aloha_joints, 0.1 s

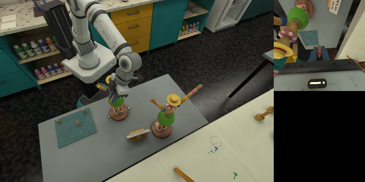R joints 12 22 93 -27 74 113, 537 -203 1088, -21 -40 -90, 90 -44 -1, 16. Torso joints 487. Base. Camera 843 -414 1662, -35 46 -82, 79 61 1
[0.216, 0.384, 1.631, -0.465, 1.288, 1.972, 0.14, 0.487, 0.000, 0.000, 0.000]

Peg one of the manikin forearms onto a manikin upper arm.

[0.103, 0.364, 1.587, -0.479, 1.418, 2.044, 0.00, 0.487, 0.000, 0.000, 0.000]
